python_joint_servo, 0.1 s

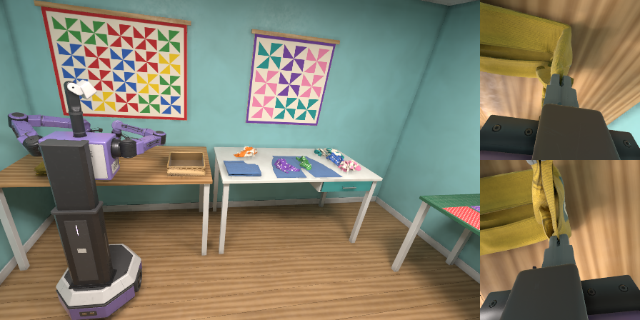R joints 87 35 99 109 -67 -95 14, 481 -19 160, 17 27 -95, 99 -4 16, 2. L joints 116 48 67 116 82 72 -44, 479 103 157, 17 -27 -95, 99 5 16, 4. Torso joints 709. Base. Camera -1337 -677 881, 90 -17 -39, -15 -98 9
right.servo_j([1.513, 0.603, 1.724, 1.897, -1.166, -1.659, 0.241])
right.gripper.move(0.002)
left.servo_j([2.025, 0.830, 1.164, 2.020, 1.433, 1.254, -0.774])
left.gripper.move(0.004)
torso.move(0.709)
base.move(0.000, 0.000, 0.000)

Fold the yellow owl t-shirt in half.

right.servo_j([1.512, 0.602, 1.724, 1.895, -1.169, -1.658, 0.240])
right.gripper.move(0.000)
left.servo_j([2.024, 0.829, 1.164, 2.018, 1.432, 1.253, -0.774])
left.gripper.move(0.006)
base.move(-0.052, 0.000, -0.002)
